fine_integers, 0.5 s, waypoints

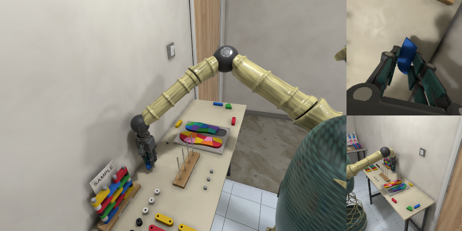R 767 96 64, 0 -1 -100, 97 24 -1, 27. Base. Camera 209 487 730, 57 -63 -53, -78 -61 -12
76702,9576,6389,19387,24659,-197,2672,0,0,0

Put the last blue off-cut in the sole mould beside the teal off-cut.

72224,-7321,8722,25429,18399,-238,2333,2,4,5
